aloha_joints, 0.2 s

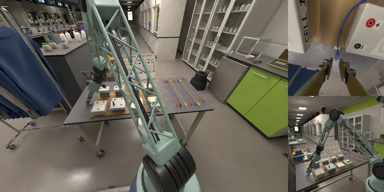R joints 18 38 111 64 35 57, 830 -76 58, 36 42 -83, -76 65 1, 26. Torso joints 25. Base. Camera 31 141 645, 46 -62 -63, -80 -60 0
[0.312, 0.659, 1.942, 1.119, 0.607, 1.000, 0.15, 0.025, 0.000, 0.000, 0.000]

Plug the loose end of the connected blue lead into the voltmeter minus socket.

[0.308, 0.676, 1.949, 1.142, 0.586, 0.981, 0.15, 0.025, 0.000, 0.000, 0.000]
